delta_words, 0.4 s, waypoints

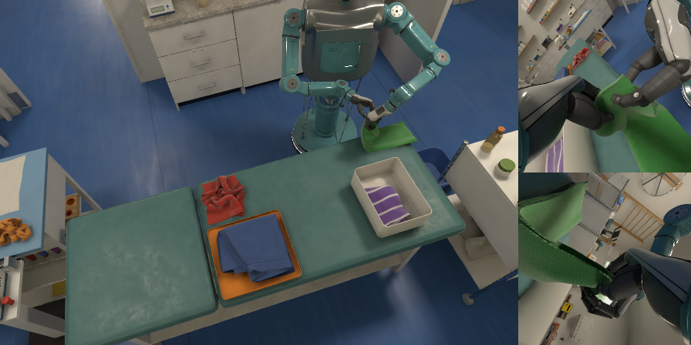R 459 1383 1198, 9 18 -98, 99 -14 7, 0, tips 15 43 123, 21 58 126, 3 58 126. L 472 1396 1153, 3 100 0, 97 -3 25, 2, tips 16 -40 123, 23 -56 124, 5 -57 125. Base. Camera 2253, -6 84 54, 100 7 0

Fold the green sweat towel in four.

R right 0 tipaway 0 open 25t500484501i500508499m501508499 L right 0 close 2t503473487i497517493m500511495 B500500500
